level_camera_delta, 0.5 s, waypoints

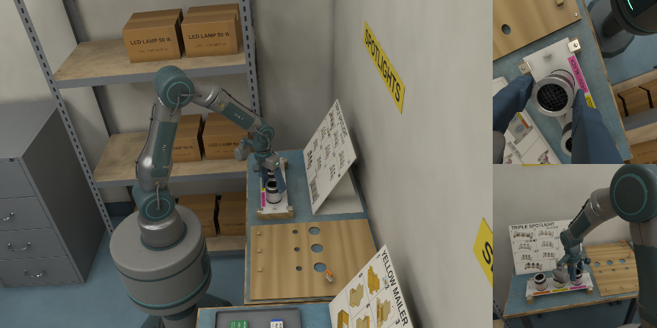R -31 1091 1320, 0 100 0, -77 0 64, 67. Base. Camera 1183, -6 60 80, 99 10 0

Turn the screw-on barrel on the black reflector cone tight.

R495499465501372500500 B500500500
